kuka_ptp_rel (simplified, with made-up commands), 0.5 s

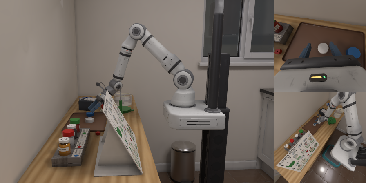R joints 18 40 121 -54 -35 -159, 634 -74 90, 69 27 -67, 36 -93 -1, 64. Torso joints 589. Base. Camera 389 1484 513, -3 -98 -19, -100 3 1

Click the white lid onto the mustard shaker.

PTP_REL {A1 0.96, A2 2.87, A3 -0.69, A4 1.65, A5 -1.51, A6 -2.72}
